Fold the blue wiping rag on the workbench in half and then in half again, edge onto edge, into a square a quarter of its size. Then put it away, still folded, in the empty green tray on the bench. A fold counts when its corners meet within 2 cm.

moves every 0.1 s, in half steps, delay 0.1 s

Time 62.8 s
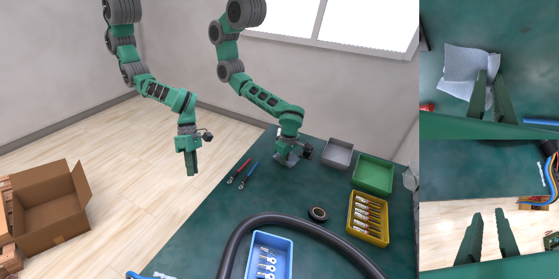C535 R490645394514586452464459416022e424595500 L585674446510599508423513438011e527595519

L502476504
L506468501
L510454503
L515446506
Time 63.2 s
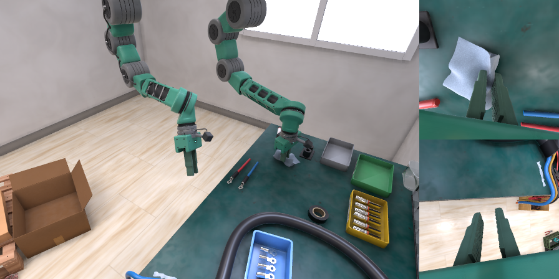C535 R490645394514586452464459416022e424595500 L586668447510599508423513438010e526593520

L521434506
L524430501
L526430495
L525438493
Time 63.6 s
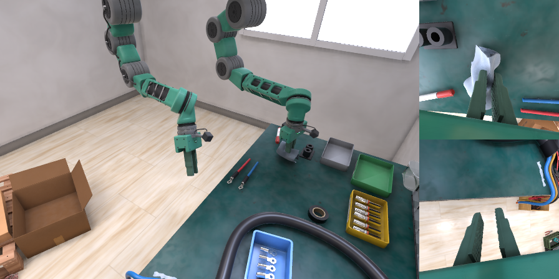C535 R490645394514586452464459416022e424595500 L590655448510599508423512437010e527591518

L515460494
L508482497
hold
hold
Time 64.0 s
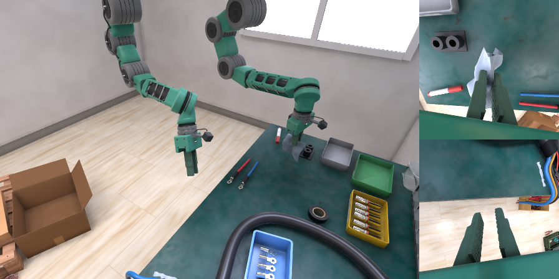C535 R490645394514586452464459416022e424595500 L593648447510599508423513438010e528590516

hold
hold
hold
hold
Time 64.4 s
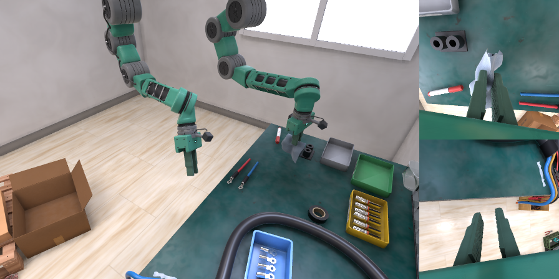C535 R490645394514586452464459416022e424595500 L593648447510599508423513438010e528590516

hold
hold
hold
hold
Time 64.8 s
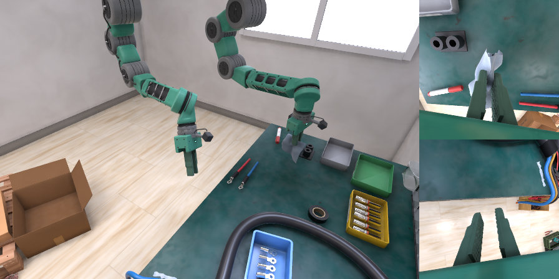C535 R490645394514586452464459416022e424595500 L593648447510599508423513438010e528590516

Re500498500 L508508477e516516482
Re500496500 L515514456e528526465
L518524448
L512528458
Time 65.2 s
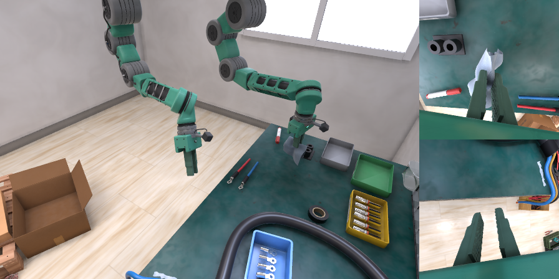C535 R490646394513586452464459416022e424595500 L595650442510599508423513437010e532593511

L502536478
L491530491
L474524503
L460518506
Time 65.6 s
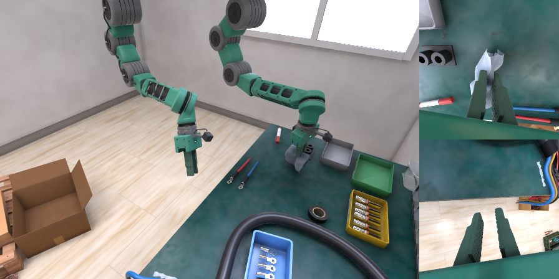C535 R490646394514586452464459416022e424595500 L594656437510599508423513437010e533595510

L449518510
L449514508
L466508504
hold
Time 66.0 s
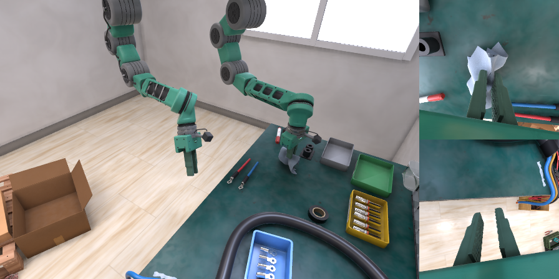C535 R490646394513586452464459416022e424595500 L585659439510599508423513438010e530595516

hold
hold
hold
L486508485502500498500
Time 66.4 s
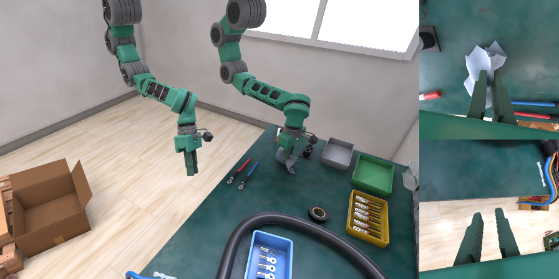C535 R490645394514586452464459416022e424595500 L584660439510599508423513437010e530595516

L475518471504500496500
L466526462505500493500
L464528462505500491500
L464530464507500491500
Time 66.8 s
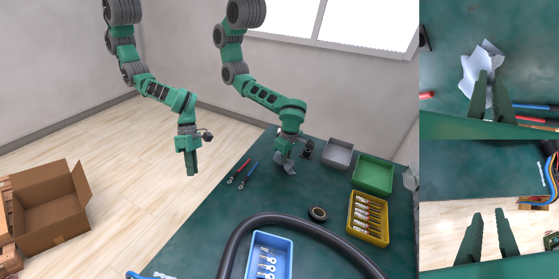C535 R490645394513586452464459416022e424595500 L579663433513599511424517438010e533597513

L466530464505500493500
L468528467506500495500
L473522471504500496500
L484512484
